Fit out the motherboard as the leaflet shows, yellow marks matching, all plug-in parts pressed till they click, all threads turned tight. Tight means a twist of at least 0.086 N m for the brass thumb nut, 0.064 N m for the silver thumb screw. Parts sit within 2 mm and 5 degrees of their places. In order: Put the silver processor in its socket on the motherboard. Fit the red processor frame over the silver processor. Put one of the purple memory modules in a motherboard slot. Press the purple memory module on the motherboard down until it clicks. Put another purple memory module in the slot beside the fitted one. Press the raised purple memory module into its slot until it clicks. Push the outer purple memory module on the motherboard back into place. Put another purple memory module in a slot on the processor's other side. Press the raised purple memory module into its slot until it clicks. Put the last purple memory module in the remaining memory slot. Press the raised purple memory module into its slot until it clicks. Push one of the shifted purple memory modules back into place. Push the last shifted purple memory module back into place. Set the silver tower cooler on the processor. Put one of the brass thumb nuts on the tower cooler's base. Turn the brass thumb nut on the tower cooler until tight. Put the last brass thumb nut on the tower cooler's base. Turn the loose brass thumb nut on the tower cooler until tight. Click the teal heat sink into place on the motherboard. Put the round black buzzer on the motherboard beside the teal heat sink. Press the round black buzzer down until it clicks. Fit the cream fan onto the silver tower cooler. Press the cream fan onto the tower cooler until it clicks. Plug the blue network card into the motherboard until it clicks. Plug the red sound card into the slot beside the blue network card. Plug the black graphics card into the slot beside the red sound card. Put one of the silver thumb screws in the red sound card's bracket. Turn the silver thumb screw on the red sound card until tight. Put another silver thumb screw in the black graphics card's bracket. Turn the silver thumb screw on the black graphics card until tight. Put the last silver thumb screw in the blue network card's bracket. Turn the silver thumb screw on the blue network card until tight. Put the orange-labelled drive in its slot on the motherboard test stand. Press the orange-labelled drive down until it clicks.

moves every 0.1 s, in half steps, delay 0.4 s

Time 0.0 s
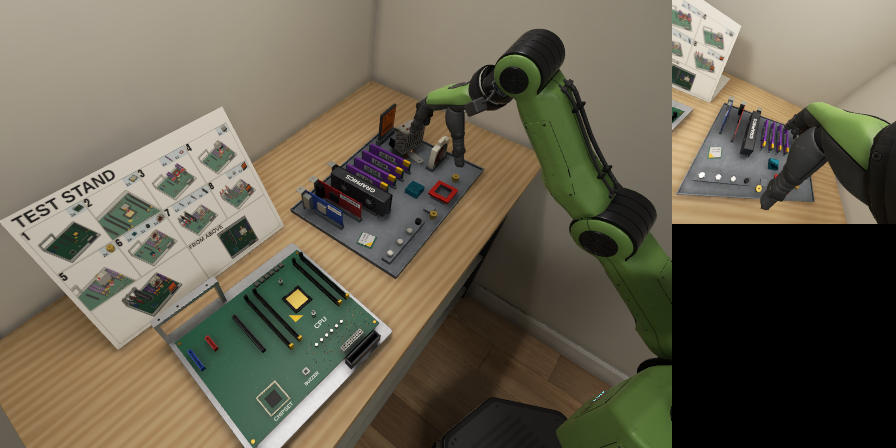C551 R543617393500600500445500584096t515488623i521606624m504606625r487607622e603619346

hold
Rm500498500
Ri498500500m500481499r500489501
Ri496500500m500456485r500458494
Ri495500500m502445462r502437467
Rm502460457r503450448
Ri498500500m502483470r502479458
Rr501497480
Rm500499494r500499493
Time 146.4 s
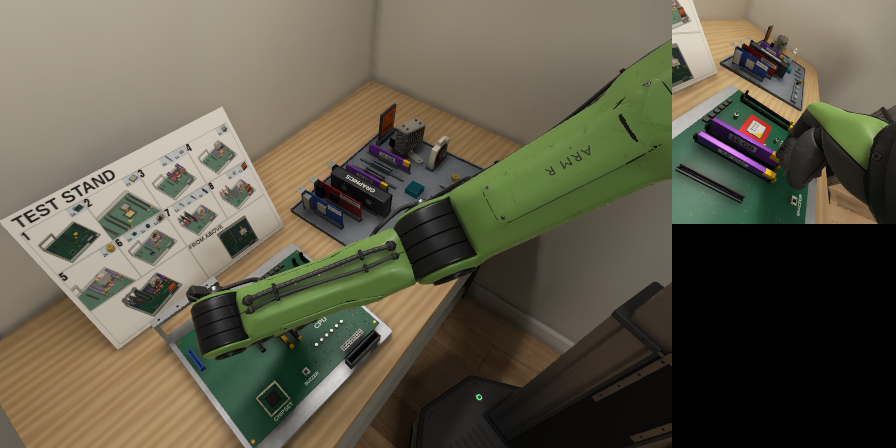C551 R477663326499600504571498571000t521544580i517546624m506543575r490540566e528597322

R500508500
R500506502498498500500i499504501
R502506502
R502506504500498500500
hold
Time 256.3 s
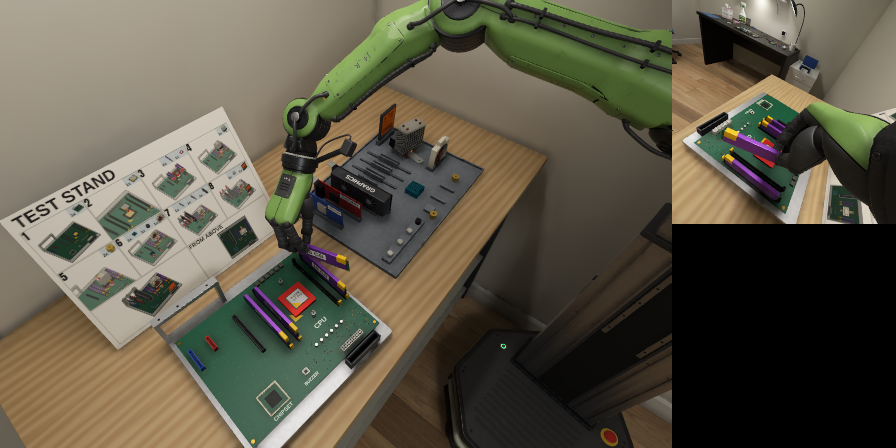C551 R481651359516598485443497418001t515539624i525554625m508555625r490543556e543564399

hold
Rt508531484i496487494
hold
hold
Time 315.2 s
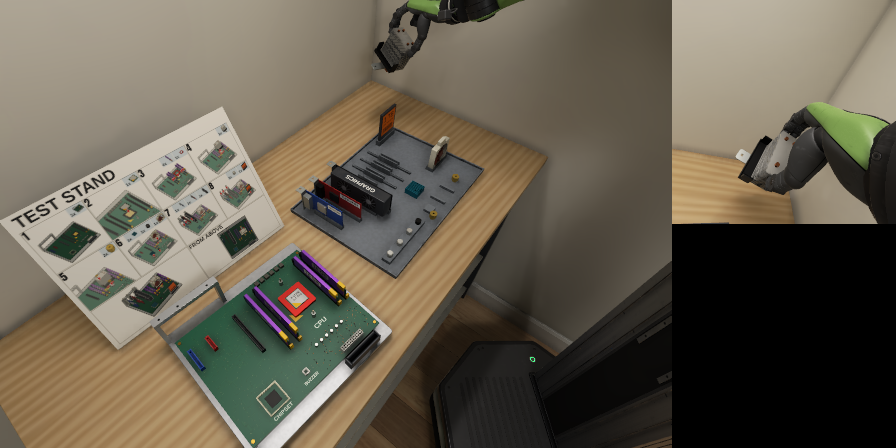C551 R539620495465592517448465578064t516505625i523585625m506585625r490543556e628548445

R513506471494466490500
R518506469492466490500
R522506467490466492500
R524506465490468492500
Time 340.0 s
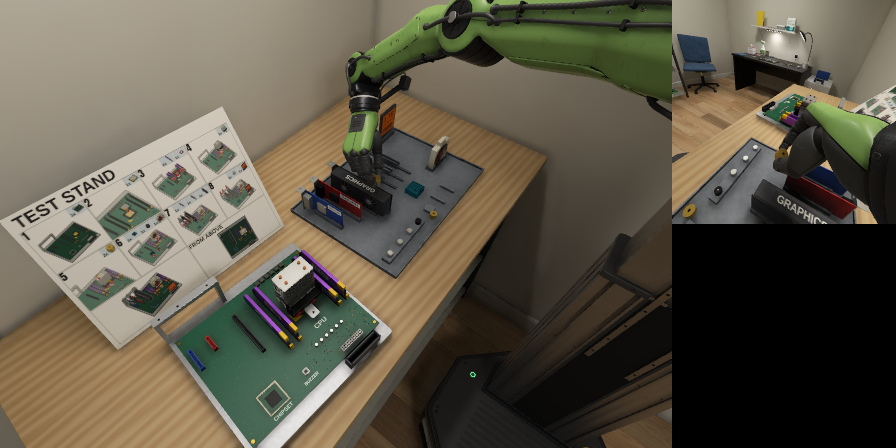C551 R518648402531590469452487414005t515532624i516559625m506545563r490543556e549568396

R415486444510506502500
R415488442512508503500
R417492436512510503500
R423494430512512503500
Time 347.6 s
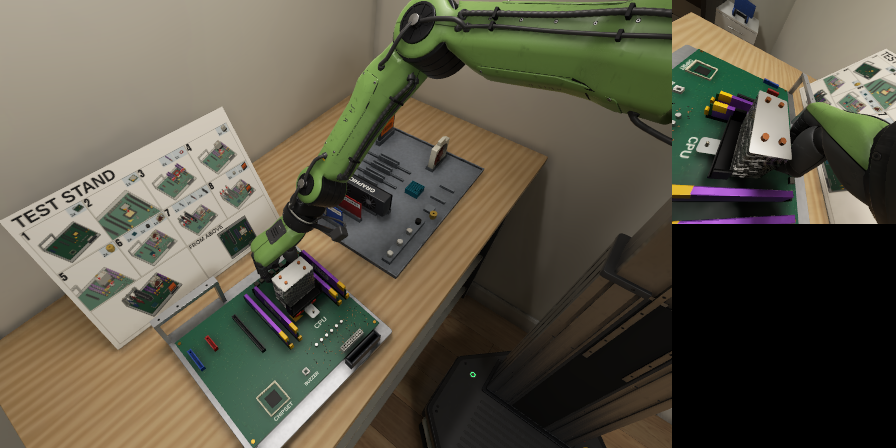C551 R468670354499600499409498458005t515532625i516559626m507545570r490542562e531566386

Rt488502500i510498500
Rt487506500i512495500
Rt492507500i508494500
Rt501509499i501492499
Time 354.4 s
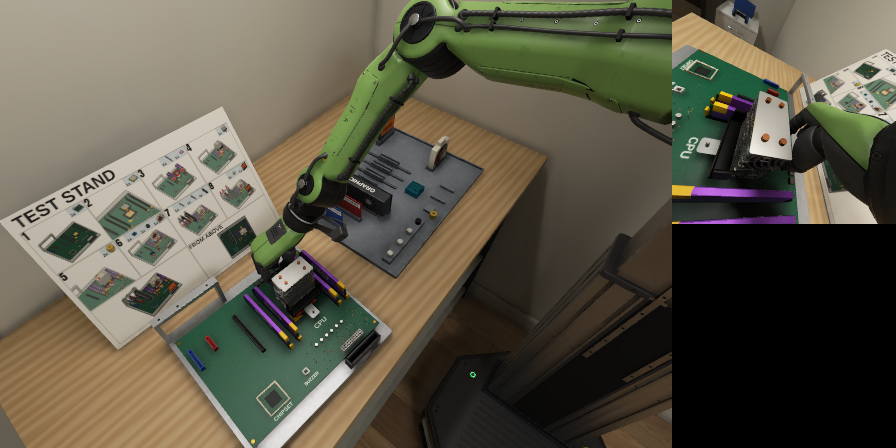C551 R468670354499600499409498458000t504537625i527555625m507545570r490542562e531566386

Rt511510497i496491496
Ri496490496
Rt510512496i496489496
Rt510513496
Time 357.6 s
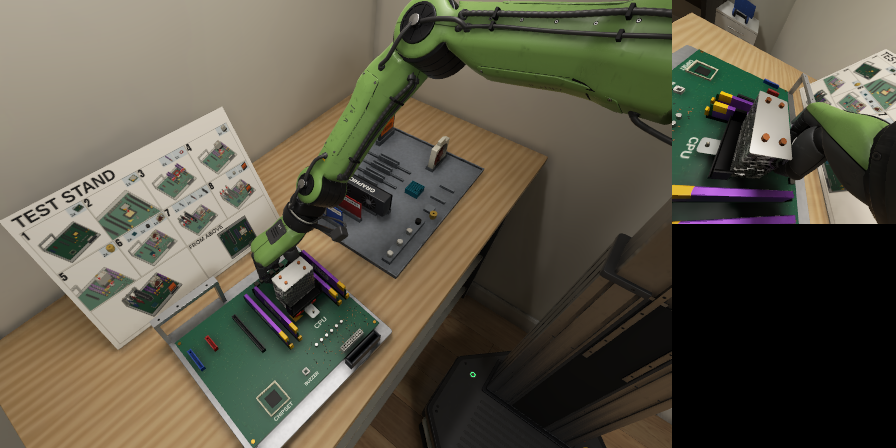C551 R468670354499600498409498458010t516529625i516563626m507545570r490542562e531566386

Rt500509499i501492498
Rt508511498i496489497
Rt510512498i494488496
Rt510507499i495492497
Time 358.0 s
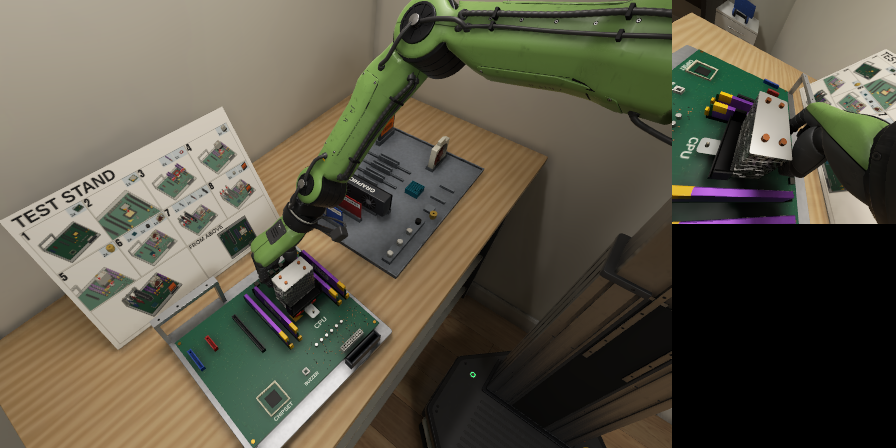C551 R468670354499600499409498458006t503531625i527560626m507545570r490542562e531566386

Rt510507499i496492497
Rt511508499i496492497
Rt511509497i496491496
Rt511510497i496491496
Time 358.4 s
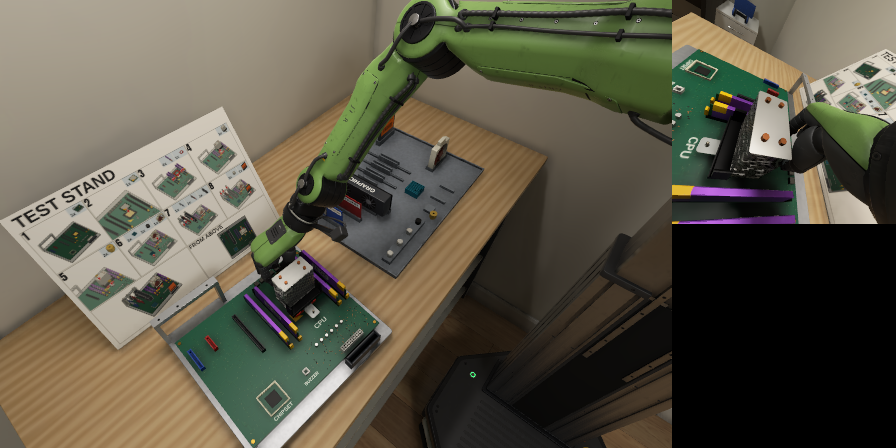C551 R468670354499600499409498458000t505537624i526555625m507545570r490542562e531566386

Rt511511496i496490496
Ri496489496
Rt510513496
hold
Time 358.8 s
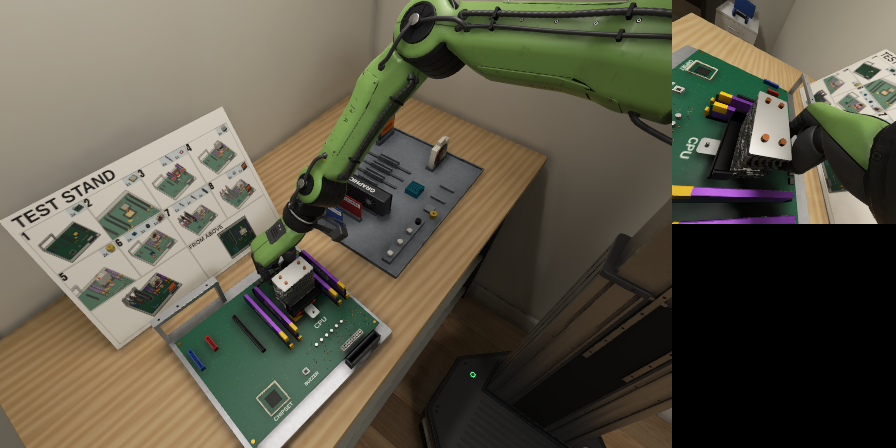C551 R468670354499600499409498458002t508534625i522557626m507545570r490542562e531566386

Rt503499500i499502500
Rt502496500i500505500
hold
Rt496498500i503503500
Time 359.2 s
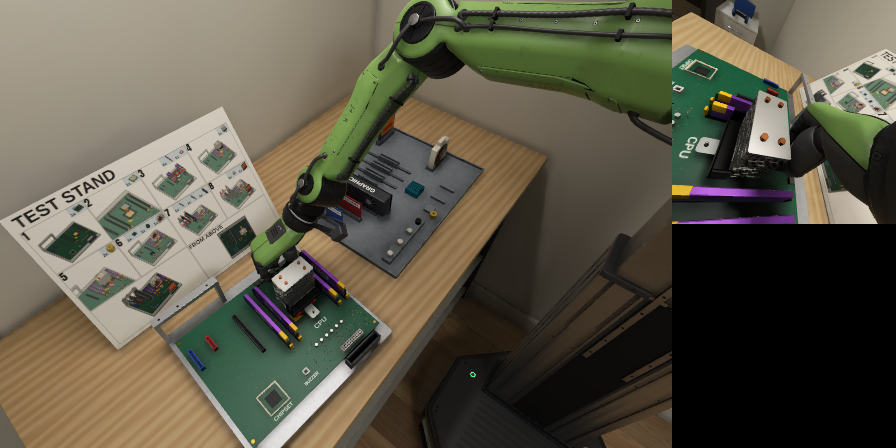C551 R468670354499600499409498459005t513532625i516559626m507545570r490542562e531566386

Rt490501500i508499500
Rt487504500i512496500
Rt489506499i510494499
Rt497508499i504493499
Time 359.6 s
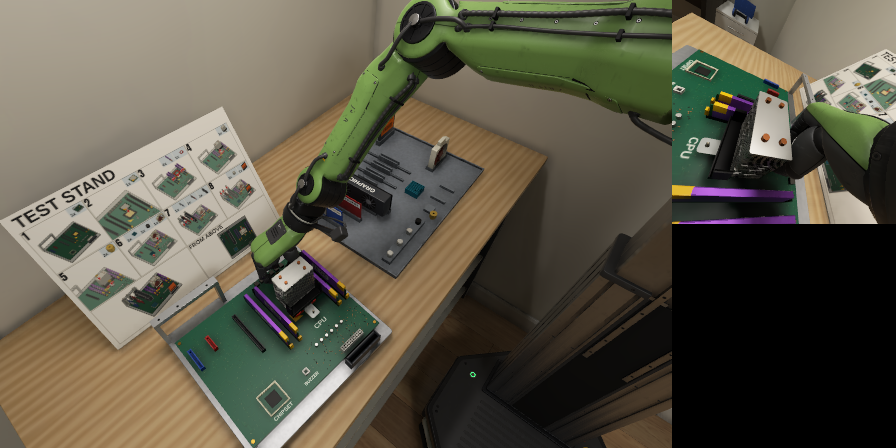C551 R468670354499600499409498458010t516529625i516563626m507545570r490542562e531566386

Rt505511499i497490498
Rt510512499i494487497
Rt511508499i494491497
hold
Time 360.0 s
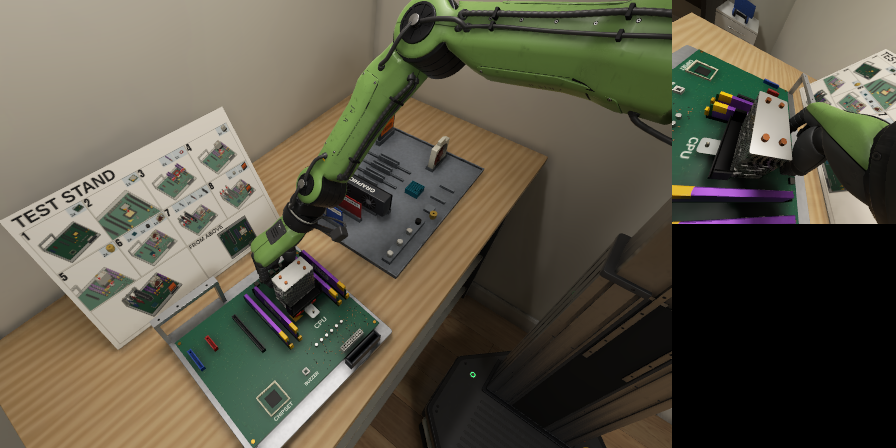C551 R468670354499600499409498458004t502533625i528559625m507545570r490542562e531566386

Rt511507498
Rt511508498i496491496
Rt511510497i496491496
Rt511511497i495490496
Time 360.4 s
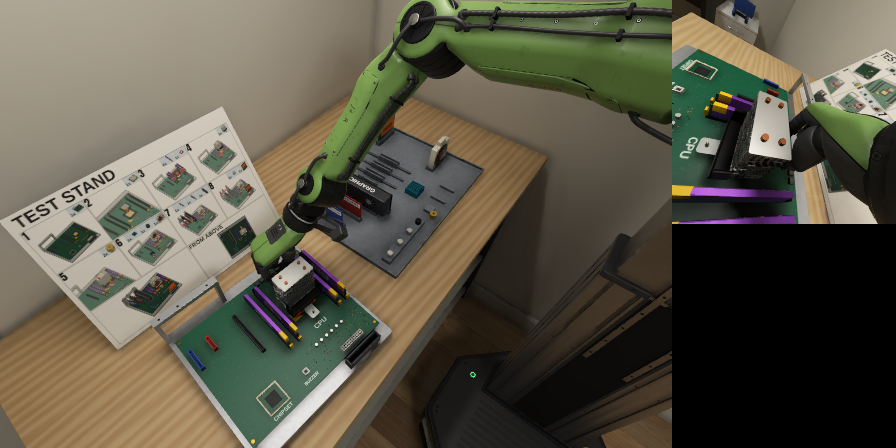C551 R468670354499600499409498458000t505537625i525555626m507545570r490542562e531566386

Rt511511496
Rt510512496i497488496
Rt509513496
Rt503500500i499501500
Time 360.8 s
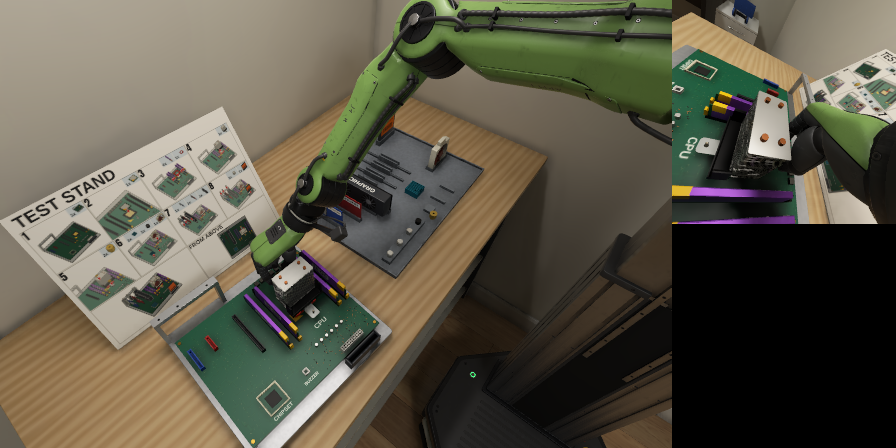C551 R468670354499600499409498458002t508534625i521558626m507545570r490542562e531566386

Rt502497500i500503500
Rt501496499i499505499
Rt498497499i501503499
Rt492499500i506501500
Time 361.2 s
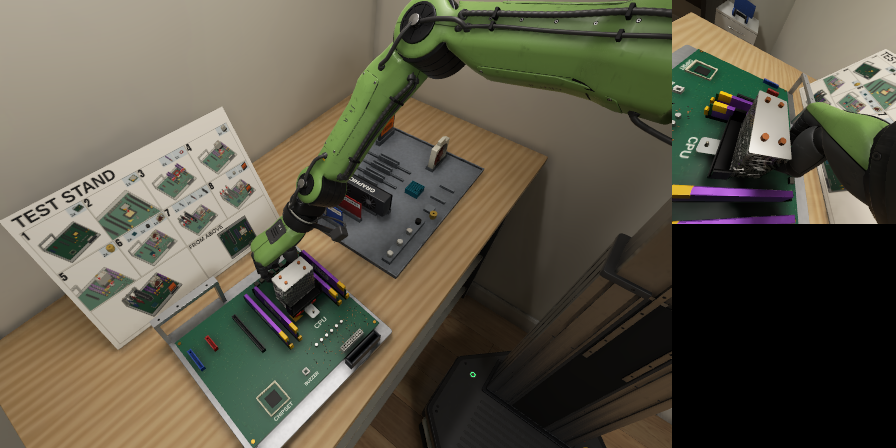C551 R468670354499600499409498459005t515532625i516559626m507545570r490542562e531566386

Rt488503500i511497500
Rt488507500i512495500
Rt494508500i507494500
Rt502509500i499491499
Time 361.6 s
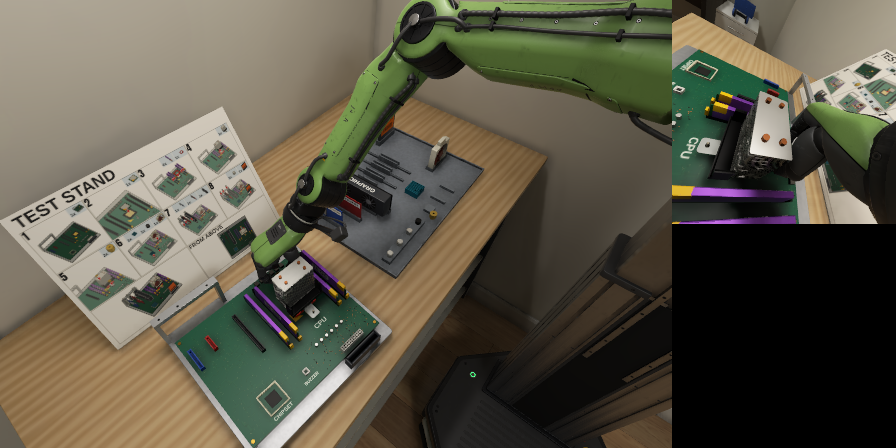C551 R468670354499600499409498458011t516528624i515563625m507545570r490542562e531566386

Rt508512499i494488497
Rt510512498i494488496
Rt511507499i496492497
Ri496492497
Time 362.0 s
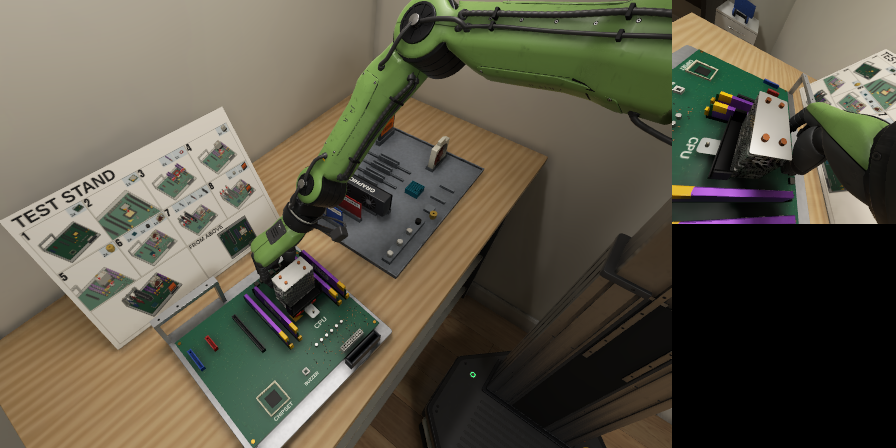C551 R468670354499600499409498458002t502534625i529558626m507545570r490542562e531566386

Rt511507498i495492496
Rt510509497i495491496
Rt510510496i495490495
Rt510512496
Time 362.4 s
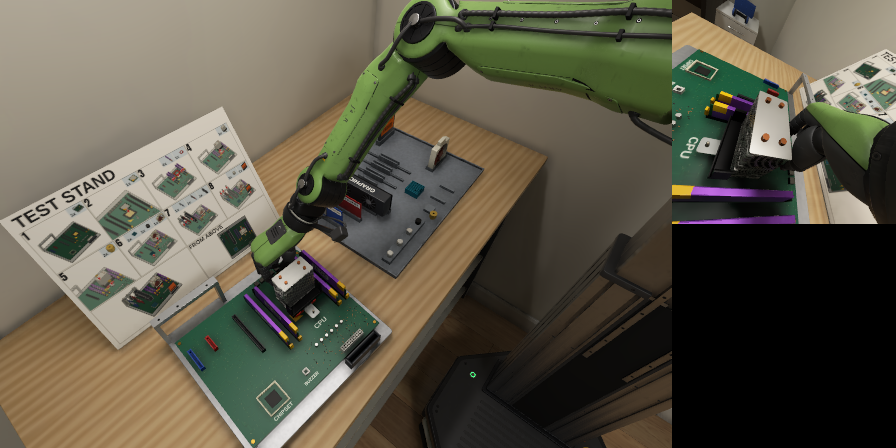C551 R468670354499600499409498458000t505537625i526555626m507545570r490542562e531566386

Rt509513496i497489496
Rt508514496
hold
Rt502499500i499502500
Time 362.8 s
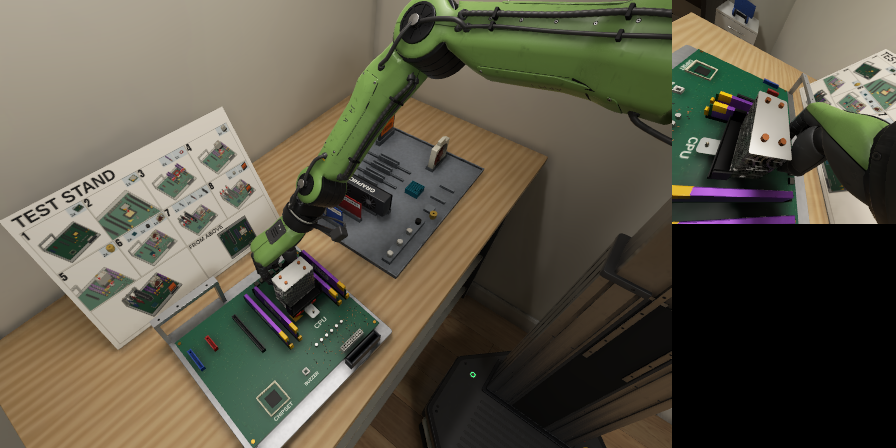C551 R468670354499600499409498458004t510533625i520558626m507545570r490542562e531566386

Rt502496500i499505500
Rt500496499
Rt495498499i504502499
Rt489501500i509499500
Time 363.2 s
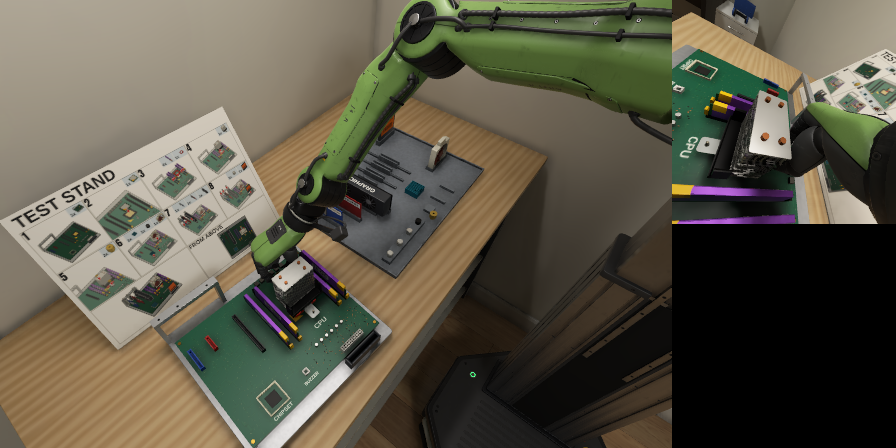C551 R468670354499600499409498459005t515532625i516559626m507545570r490542562e531566386

Rt487505500i512495500
Rt491507500i509494500
Rt499509500i502492499
Rt506511499i496489498
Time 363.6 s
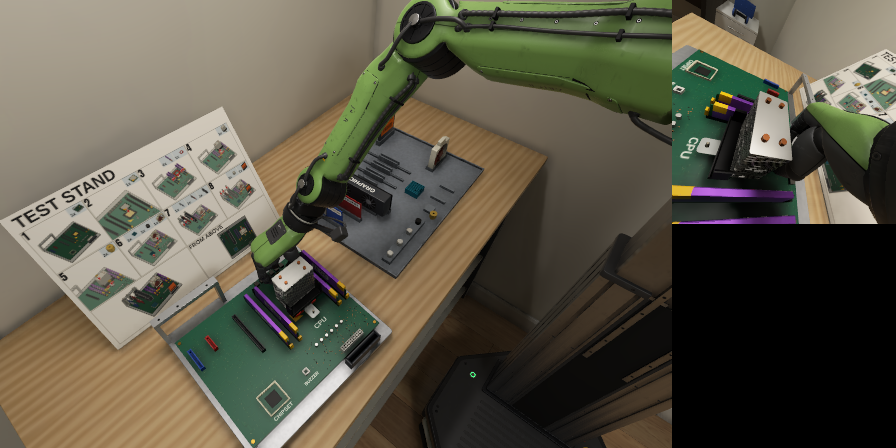C551 R468670354499600499409498458011t513528624i518563625m507545570r490542562e531566386

Rt510512498i494488496
Rt511507499i495491497
Ri496492497
Rt511507498i496492496
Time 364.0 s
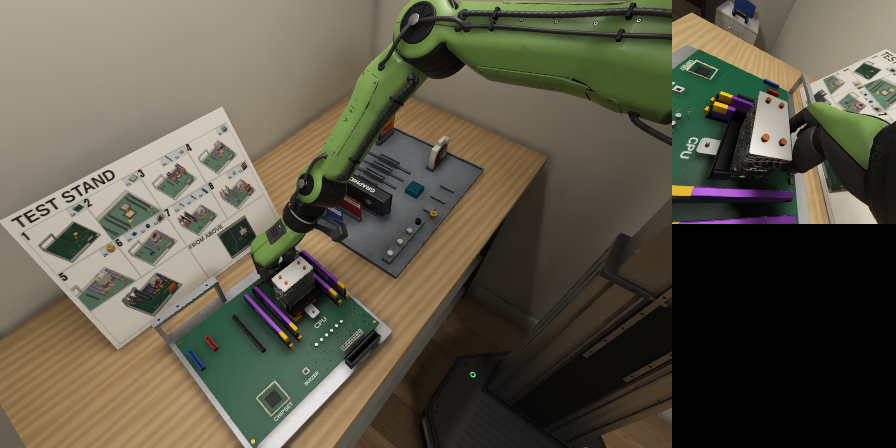C551 R468670354499600499409498458000t503536625i527556625m507545570r490542562e531566386

Ri496491496
Rt510510497i495491496
Rt510511496
Rt510512496i496489496
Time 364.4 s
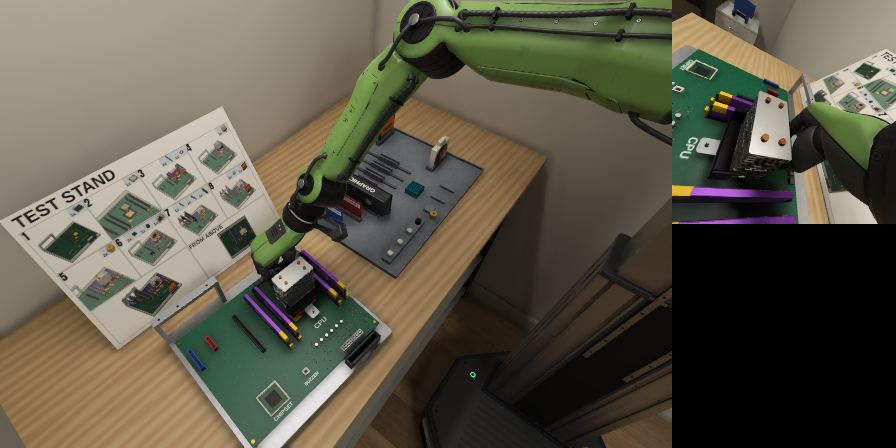C551 R468670354499600499409498458000t506535625i525556626m507545570r490542562e531566386

Rt510513496
hold
Rt503500500i498501500
Rt502497499i499504499
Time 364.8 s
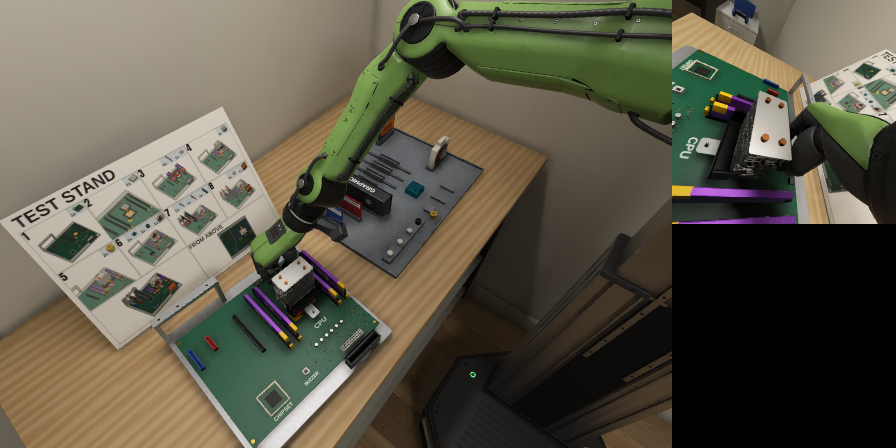C551 R468670354499600499409498458004t510533625i520558626m507545570r490542562e531566386

Rt501496499i499505499
Rt497498500i502503500
Rt491500500i507501500
Rt487504500i511496500
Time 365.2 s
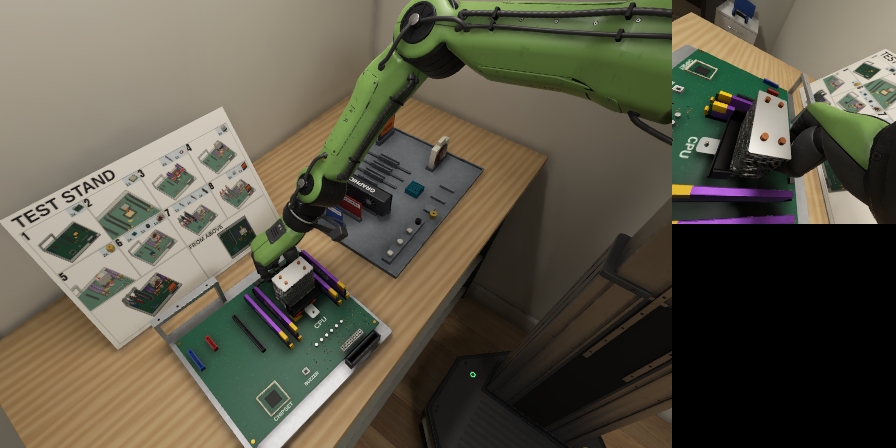C551 R468670354499600499409498458007t515531625i516560626m507545570r490542562e531566386

Rt489506500i511494500
Rt495508500i505493500
Rt504510499i499491498
Rt509512498i494488496
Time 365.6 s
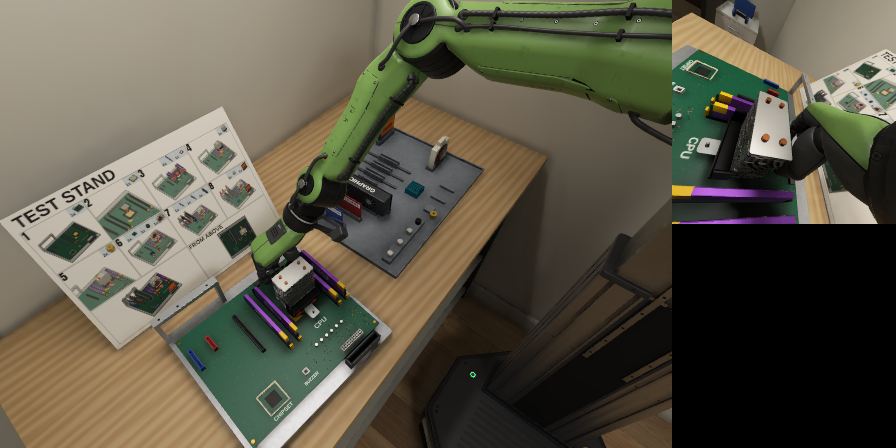C551 R468670354499600499409498458010t510528625i520563625m507545570r490542562e531566386

Rt511508499
Ri495492497
Rt511507499
Rt511508498i496491497
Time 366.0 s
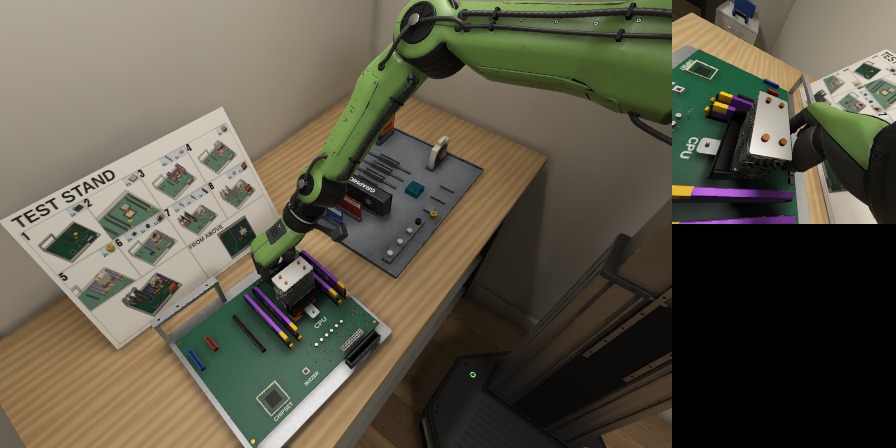C551 R468670354499600499409498458000t504537625i527555625m507545570r490542562e531566386

Rt511509497i496491496
Ri495490495
Rt510512496
Rt510513496i497489496
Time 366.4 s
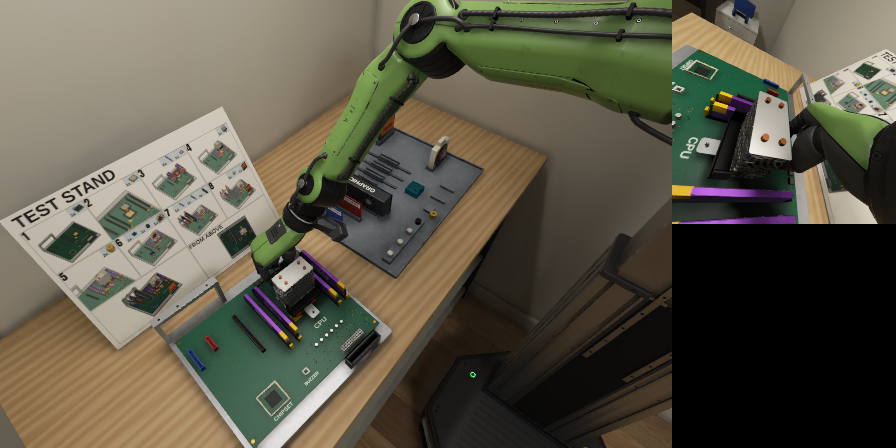C551 R468670354499600499409498458000t507535625i524556626m507545570r490542562e531566386

hold
Rt504500499i498501500
Rt502498499i499503500
Rt502496500i499504500
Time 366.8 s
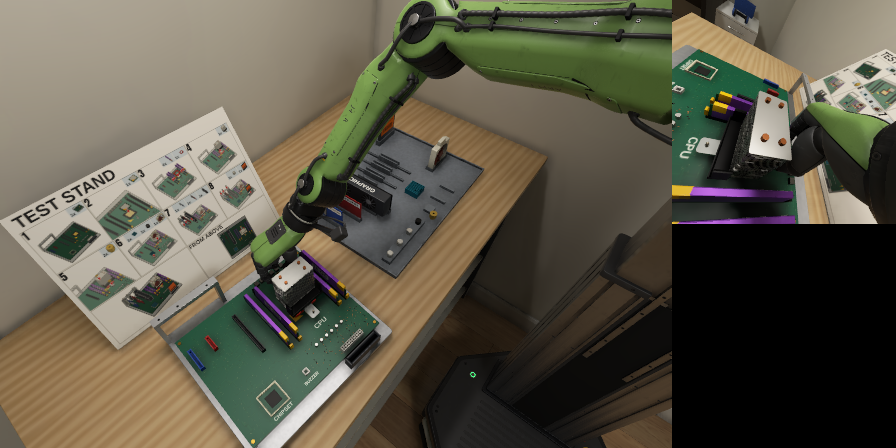C551 R468670354499600499409498458004t512532625i518558625m507545570r490542562e531566386

Rt499497500i500503500
Rt494499500i505502500
Rt488503500i510498500
Rt488506500i512495500
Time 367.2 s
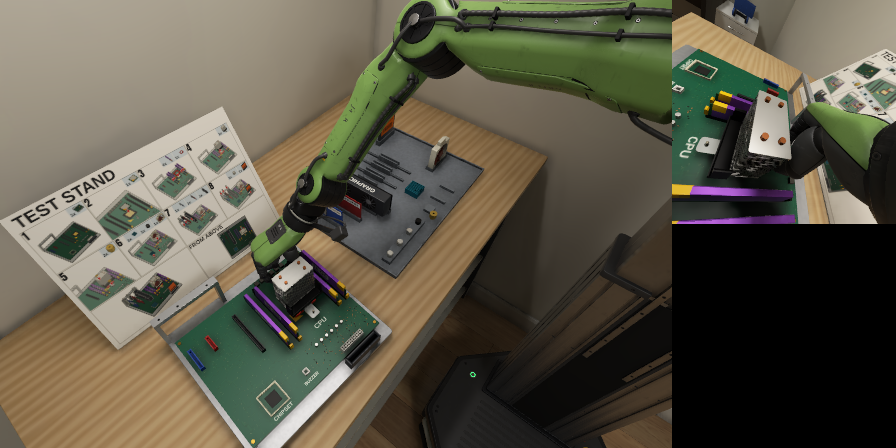C551 R468670354499600499409498458008t515530625i516561626m507545570r490542562e531566386

Rt492507500i507493500
Rt501509499i501492498
Rt507511499i495489497
Rt510512498i494488496
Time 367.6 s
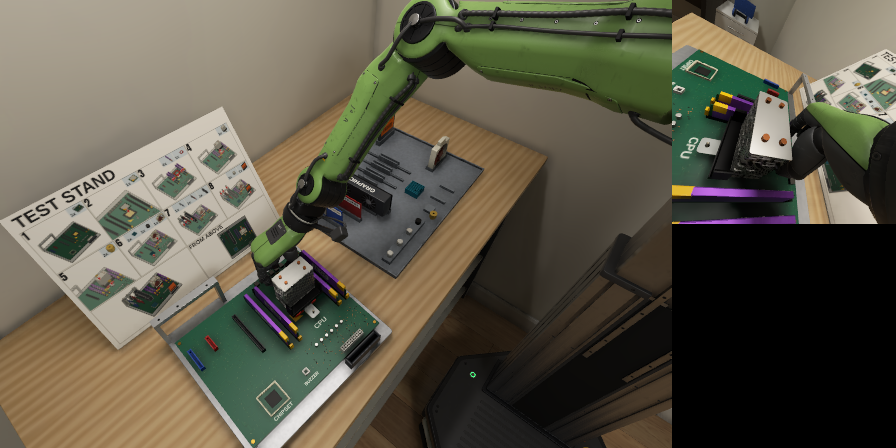C551 R468670354499600499409498458009t507529625i523562626m507545570r490542562e531566386

Rt511507499i496492498
Ri496492497
Rt511508498
Rt510509497i495491496
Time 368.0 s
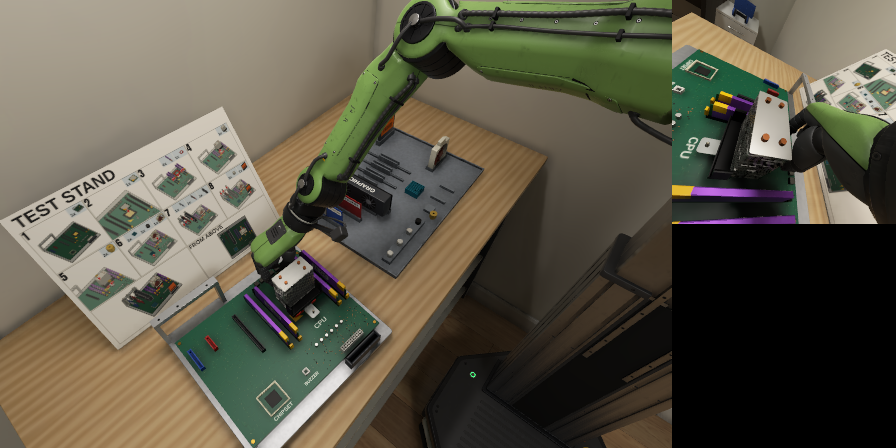C551 R468670354499600499409498458000t504537625i526555625m507545570r490542562e531566386

Rt511510497
Rt511511496i496490495
Ri497489496
Rt509514496
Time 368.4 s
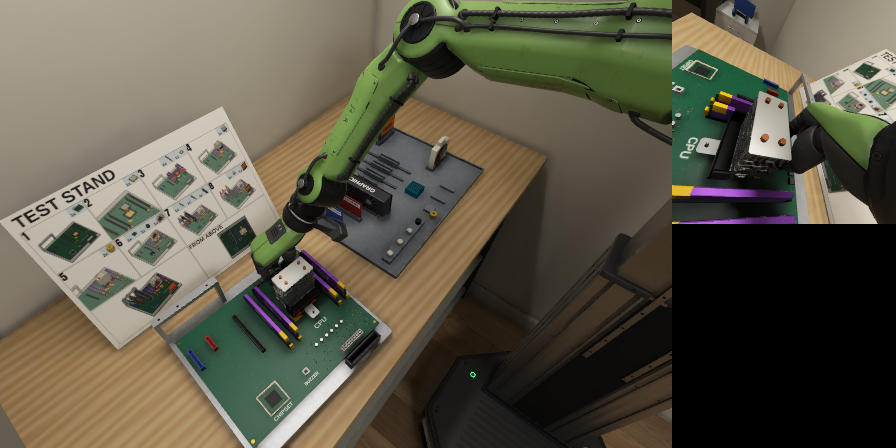C551 R468670354499600499409498458001t507535625i524556626m507545570r490542562e531566386

Ri499488496
Rt503499500i498502500
Rt502496500i498505500
hold
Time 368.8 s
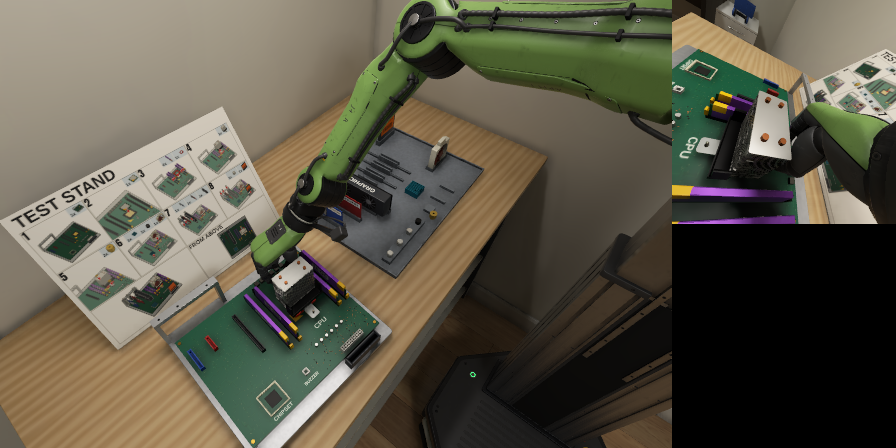C551 R468670354499600499409498458005t513532625i518559626m507545570r490542562e531566386

Rt497498499i503503499
Rt491501499i509499499
Rt487504500i512496500
Rt489506500i510494500
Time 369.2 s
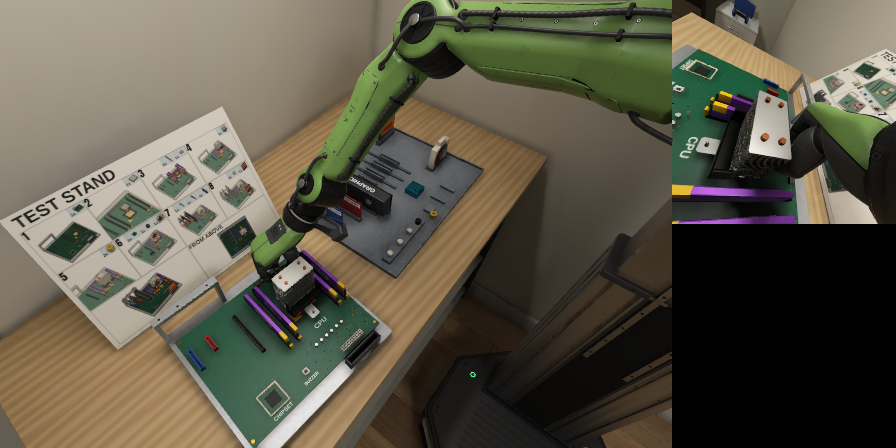C551 R468670354499600499409498458009t516529625i515562626m507545570r490542562e531566386

Rt496508500i503493500
Rt505511499i497490498
Rt510512498i494488496
Rt511508499i495491497
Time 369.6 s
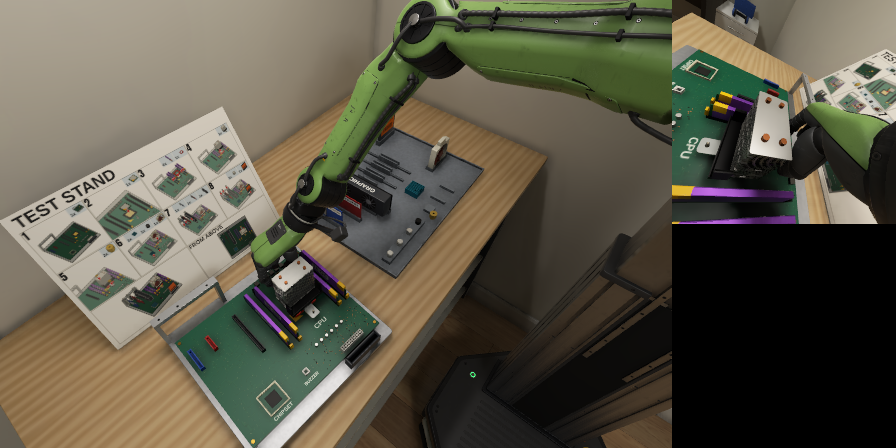C551 R468670354499600499409498458007t505530625i526561626m507545570r490542562e531566386

hold
Rt510507499i496492497
Rt511508498i496491496
Rt511509497i495491496
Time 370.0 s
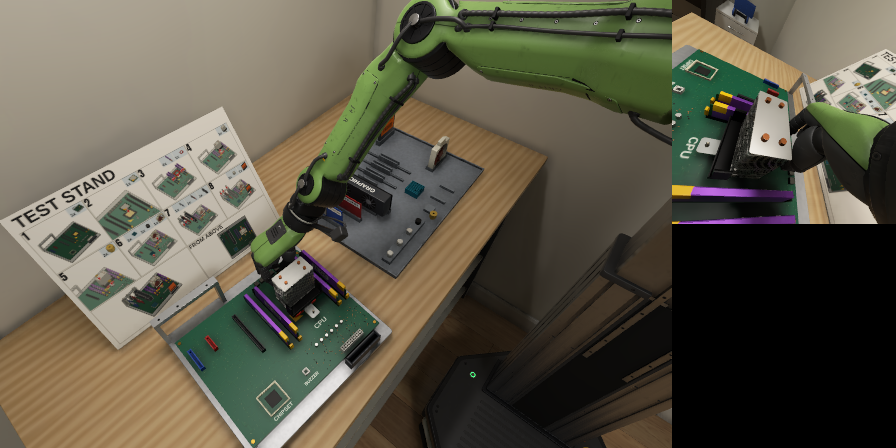C551 R468670354499600499409498459000t505537624i526555625m507545570r490542562e531566386

Rt511510496
Rt511512496i496489496
hold
hold
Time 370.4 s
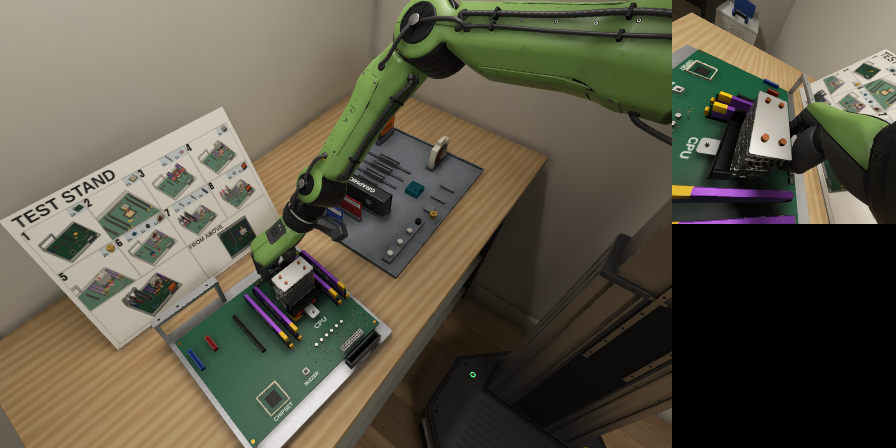C551 R468670354499600499409498458001t507534625i523557626m507545570r490542562e531566386

Rt503500500i498501500
Rt503497500i499503500
Rt503496499i499505499
Rt500497499i501503499
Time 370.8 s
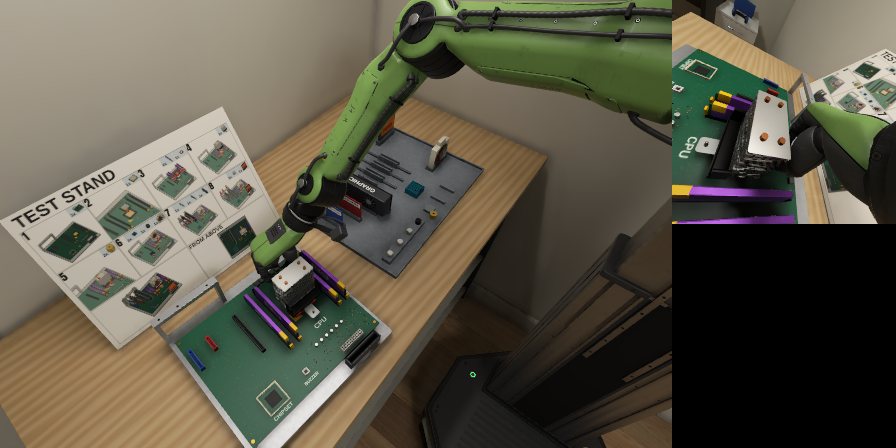C551 R468670354499600499409498459005t513532625i517559626m507545570r490542562e531566386

Rt493500500i506501500
Rt488503500i511497500
Rt487506500i511494500
Rt493507500i506493500
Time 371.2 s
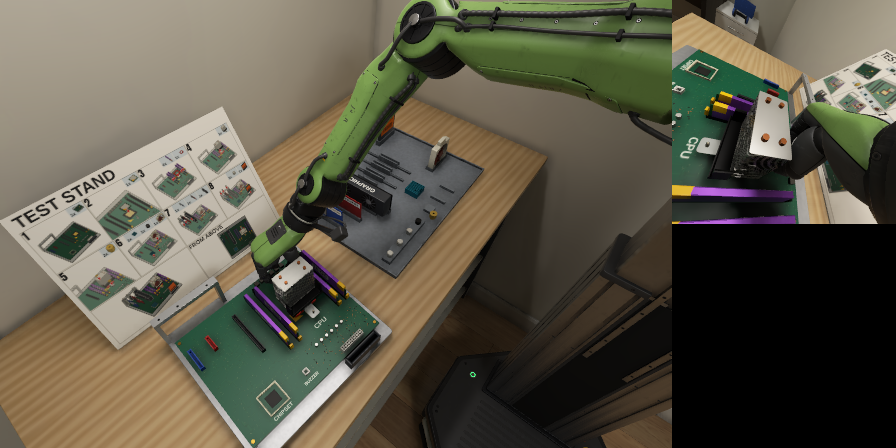C551 R468670354499600499409498458010t516529625i516562625m507545570r490542562e531566386

Rt501509500i499491499
Rt509512499i495489497
Rt510512498i494488496
Rt511507499i496492497
